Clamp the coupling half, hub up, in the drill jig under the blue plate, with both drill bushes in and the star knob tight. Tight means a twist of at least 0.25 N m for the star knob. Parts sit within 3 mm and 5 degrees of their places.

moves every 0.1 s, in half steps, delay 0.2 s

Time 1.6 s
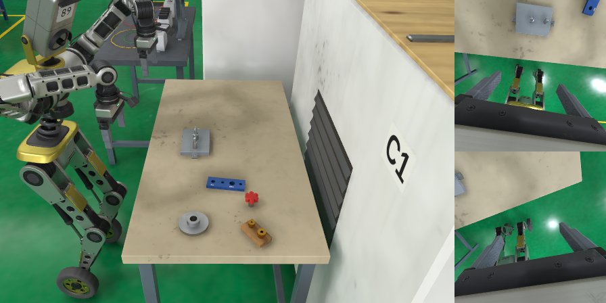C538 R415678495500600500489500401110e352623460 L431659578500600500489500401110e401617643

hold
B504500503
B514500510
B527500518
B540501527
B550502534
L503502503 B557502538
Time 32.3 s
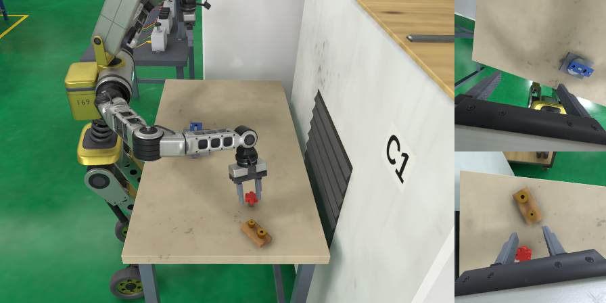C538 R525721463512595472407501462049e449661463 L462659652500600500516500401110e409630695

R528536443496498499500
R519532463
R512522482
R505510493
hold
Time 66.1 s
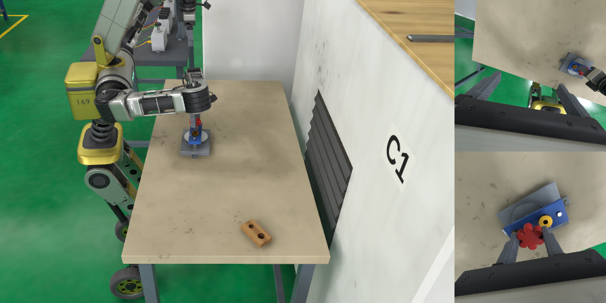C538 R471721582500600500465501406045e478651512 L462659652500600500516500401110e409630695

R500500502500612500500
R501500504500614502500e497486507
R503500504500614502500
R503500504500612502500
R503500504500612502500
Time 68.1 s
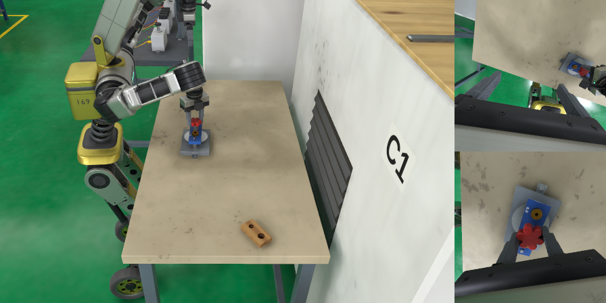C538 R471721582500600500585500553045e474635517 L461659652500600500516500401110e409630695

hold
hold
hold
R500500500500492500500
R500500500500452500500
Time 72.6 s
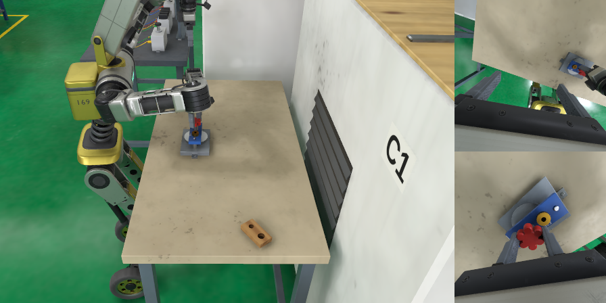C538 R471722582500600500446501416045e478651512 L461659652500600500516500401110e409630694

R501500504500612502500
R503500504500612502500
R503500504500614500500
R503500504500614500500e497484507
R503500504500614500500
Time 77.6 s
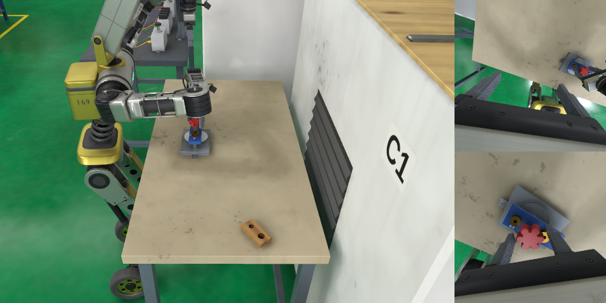C538 R471722582500600500577500436062e479655511 L462659652500600500516500401110e409630695

R500500500500494500460
R502500500500500500490
R502500500500508500490
R502500498500548500490
R502500498500592500500
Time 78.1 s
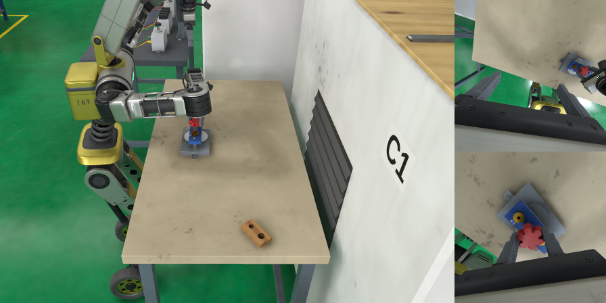C538 R471722583500600500588500453045e479655512 L461659652500600500516500401110e409630694

R502500500500610500500e498488502
R500500500500614500500
R500500500500614500500
R500500500500614500500
R500500500500612500500e497486507
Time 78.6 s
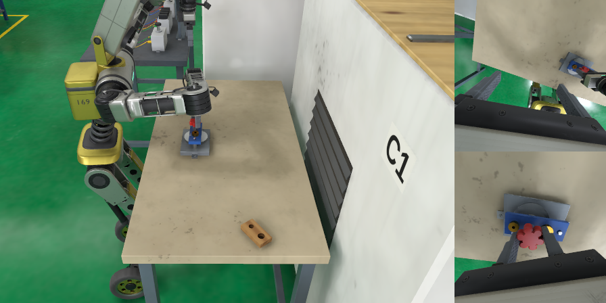C538 R471722582500600500529500404045e479653512 L461659652500600500516500401110e409630695

R500500502500612500500
R500500502498614500500
R500500502498614500500
R501500504500612500500e497484508
R501500504500612500500
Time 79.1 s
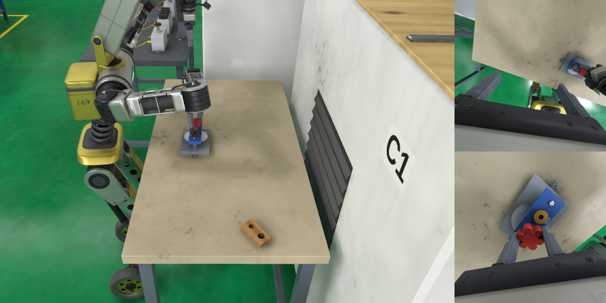C538 R471722582500600500421500438045e478650512 L461659652500600500516500401110e409630694

R503500504500612500500
R503500504500614500500
R503500504500614500500e497484507
R503500504500612500500
R505500503500612500500
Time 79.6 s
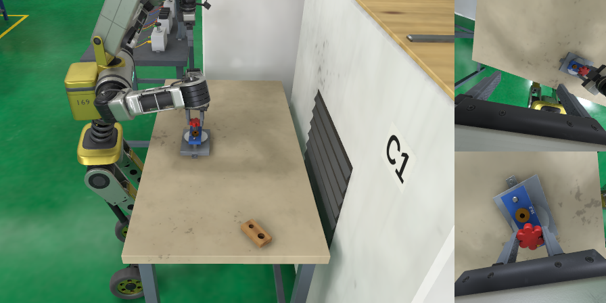C538 R471722582500600500408500540045e477646513 L461659652500600500516500401110e409630695

R505500503500614500500
R505500503500614500500e495480507
R505500503500614500500
R506500501500612500500
R506500501500610500500
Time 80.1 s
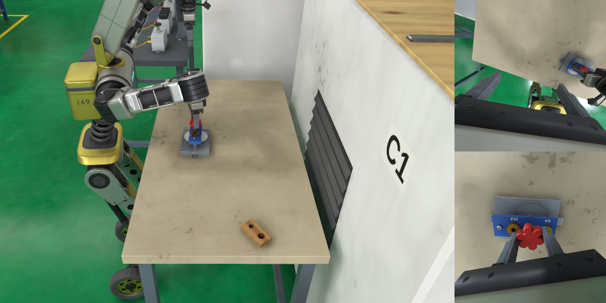C538 R471722582500600500481500598045e476643514 L461659652500600500516500401110e409630695

R506500501500604500500e491478509
R506500499500592500500
R506500499498568500500
R504500499498542500500
R504500499498522500500
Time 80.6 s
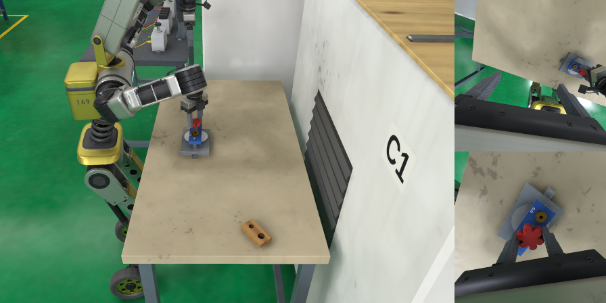C538 R471722582500600501572500569045e474637516 L461659652500600500516500401110e409630695

hold
hold
R504500499498498500517
hold
hold
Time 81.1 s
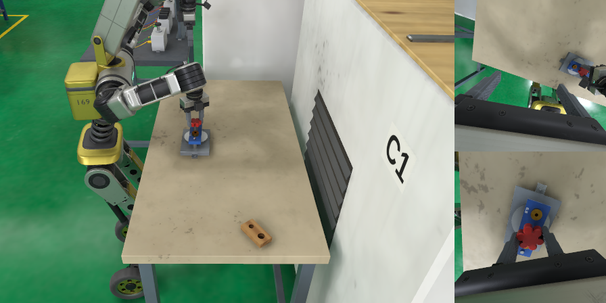C538 R471722583500600501585500553045e474636517 L461659652500600500516500401110e409630695

R500500498500500500500
R500500498500492500500
R500500500500452500500
R500500500500410500500
R500500500500390500500
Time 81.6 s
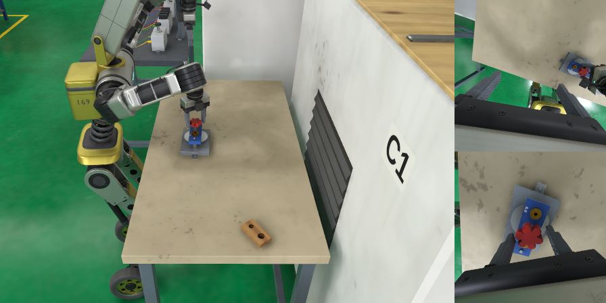C538 R471722582500600500584500555062e474636517 L462659652500600500516500401110e409630695

R500502500500388500500
R500500500500388500500
R500500500500388500500e503512495
R500500500500386500500
R500500500500386500500
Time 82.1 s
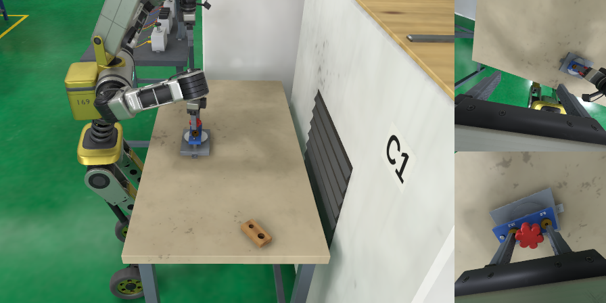C538 R471722582500600500501500600062e476642515 L462659652500600500516500401110e409630695

R500500500502388500500
R500500500502388500500
R500500500500388500500e504510497
R500500500500388500500
R500500500500388500500
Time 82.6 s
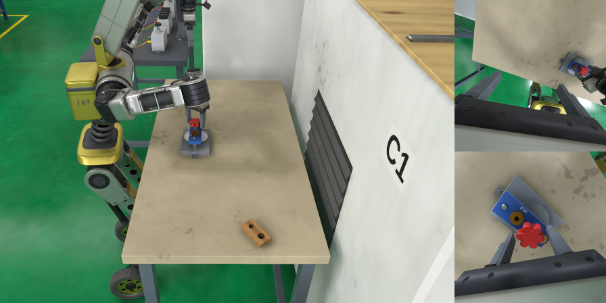C538 R471722582500600500407500538062e477647513 L462659652500600500516500401110e409630695

R500502500500386500500
R500500500500386500500e502508498
R500500500500388500500
R500500500500388500500
R500500500500388500500
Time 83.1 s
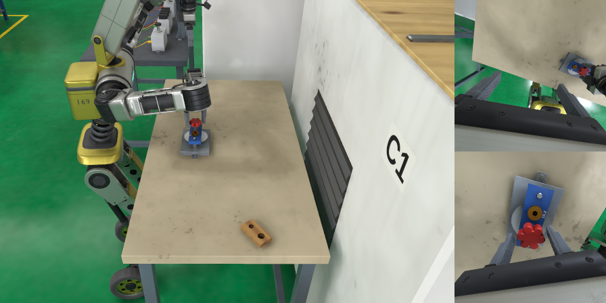C538 R471722582500600500423500436062e478651512 L462659652500600500516500401110e409630695

R500500500500388500500e500504500
R500500500500388500500
R500500500500386500500
R500500500500388500500
R500500500500398500500
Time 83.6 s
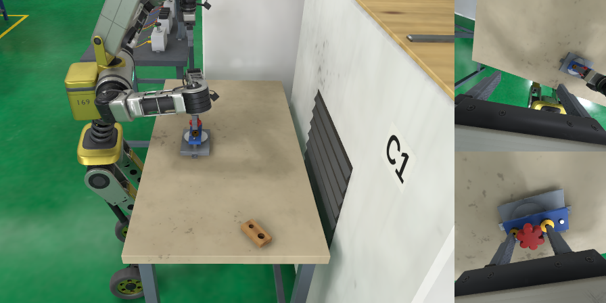C538 R471722582500600500510500400062e478653512 L462659652500600500516500401110e409630694

R500500500500410500500e500500502
R500500500500434500500
R500500500500458500460
R500502500500478500460
R500500500500494500460
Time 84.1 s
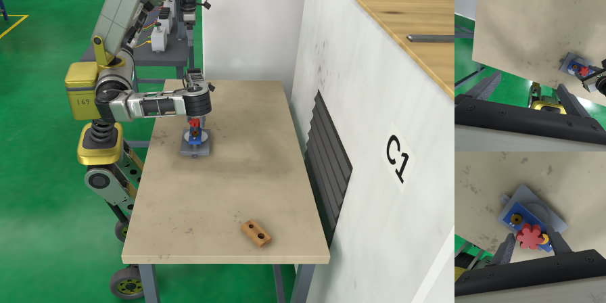C538 R471722582500600500583500445062e479654511 L462659652500600500516500401110e409630695

R502500500500500500490
R502500500500508500490
R502500500500548500490
R502500500500590500500
R502500500500608500500
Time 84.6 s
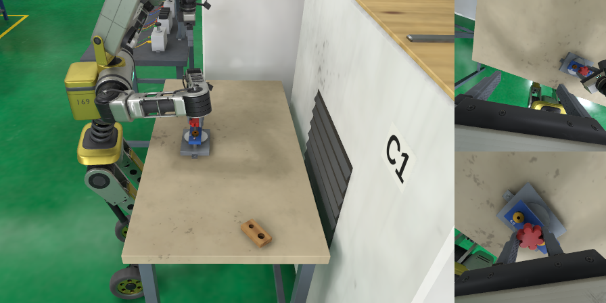C538 R471722582500600500585500447045e479655511 L461659652500600500516500401110e409630695

R502500500500610500500
R502500500498610500500e499486504
R500500500498610500500
R500500500498610500500
R500500502498610500500
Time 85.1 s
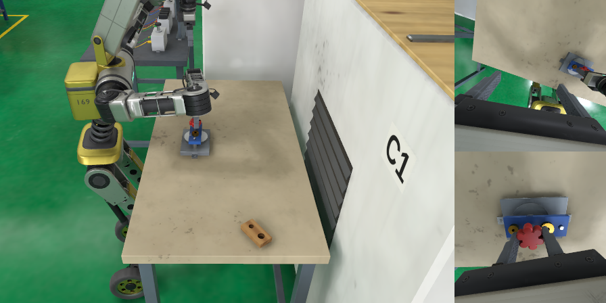C538 R471722582500600501510501401045e479653512 L461659652500600500516500401110e409630695

R500500502498612500500e499486504
R500500502500612502500
R502500502500610500500
R502500502500610500500e497484507
R503500504500610500500
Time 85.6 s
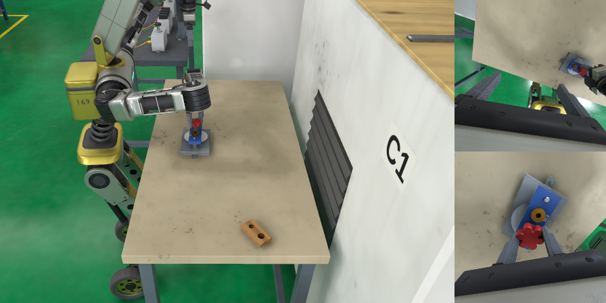C538 R471722582500600500418500442045e478650512 L461659652500600500516500401110e409630695

R503500504500610500500
R503500504500610500500
R503500504500610500500e496484503
R505500503500610500500
R505500503500612500500
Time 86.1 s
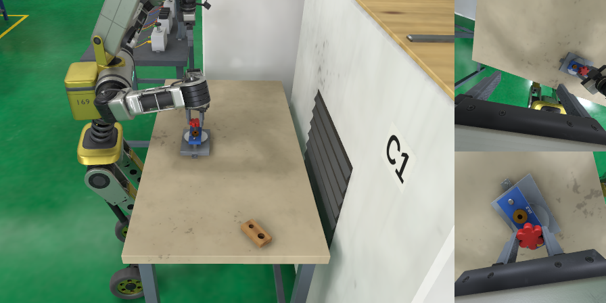C538 R471722582500600500409500542045e477647513 L461659652500600500516500401110e409630695

R504500501500612500500e495480507
R504500501500608498500
R504500501500600498500
R504500501500590500500
R504500501500566500500
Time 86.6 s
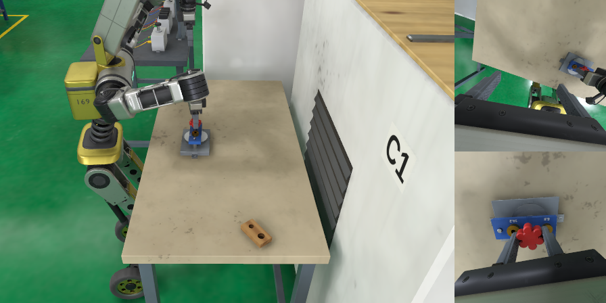C538 R471722582499600500492500600045e476642514 L461659652500600500516500401110e409630695

R504500501500544500500
R504500501500524500500
hold
hold
R504500499500506500517
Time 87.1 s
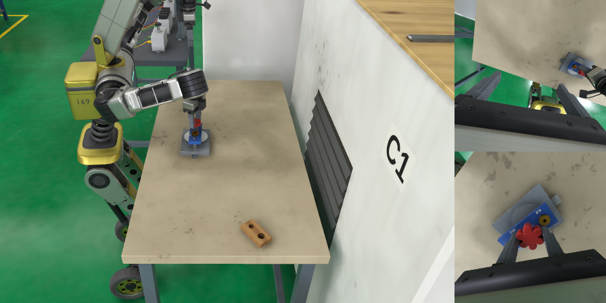C538 R471722582500600501542500591045e476641515 L461659652500600500516500401110e409630695

hold
hold
hold
R500498500
R500488500
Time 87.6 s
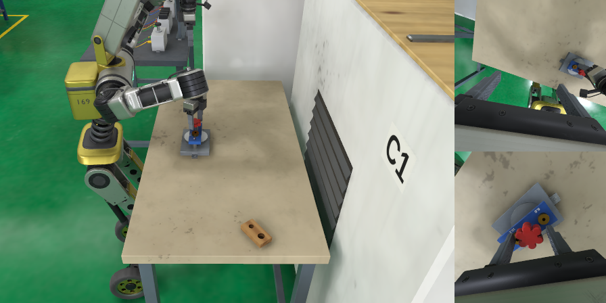C538 R471722582500600501544500590062e476640515 L462659652500600500516500401110e409630695

R500474500
R500452498
R497432492
R494424473
R491428449498498500504
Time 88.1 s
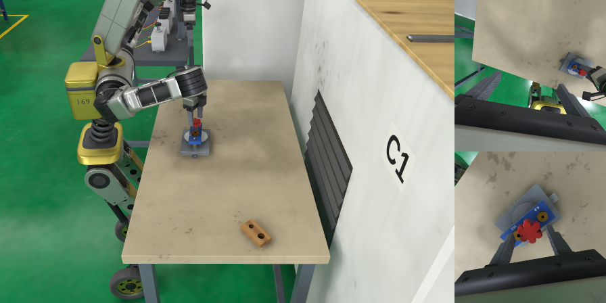C538 R471716582500600501545499589062e474638513 L462659652500600500516500401110e409630695

R487450423e462478420
R483476406500500500500
R481492398
R481498398498500500504
R483500411
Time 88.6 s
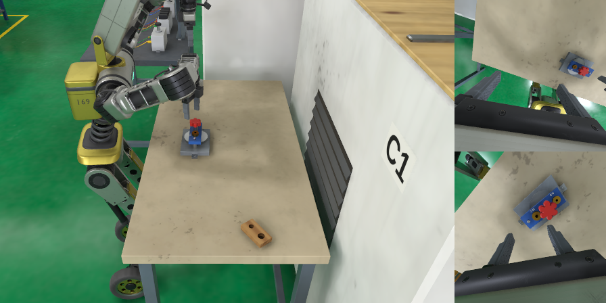C538 R468700563500600501544499590066e463633488 L462659652500600500516500401110e409630695

R488504429
R494510456
R497514478
R499510492
hold
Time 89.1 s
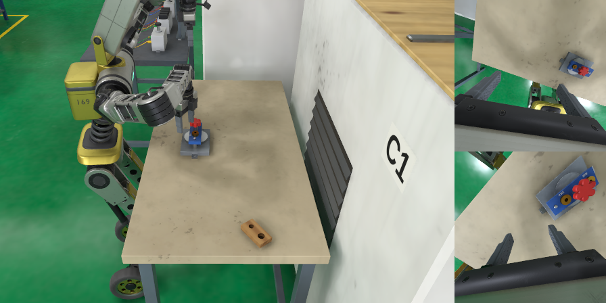C538 R465701544500600501544499590070e454639473 L461659652500600500516500401110e409630695

hold
hold
hold
hold
hold
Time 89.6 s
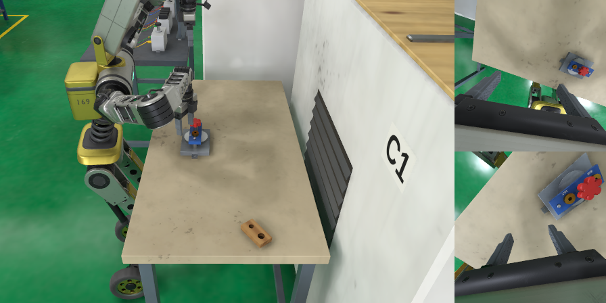C538 R465702543500600500544500590070e453640473 L462659652500600500516500401110e409630695

hold
hold
hold
hold
hold
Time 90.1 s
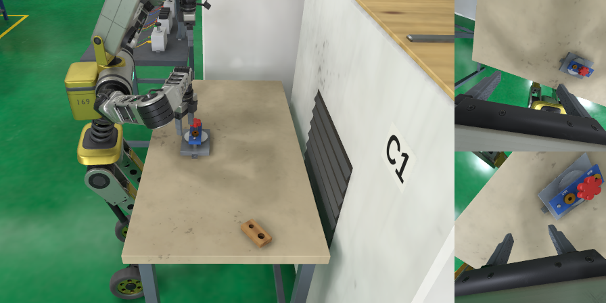C538 R465702543500600500544500590070e453640473 L462659652500600500516500401110e409630695

done
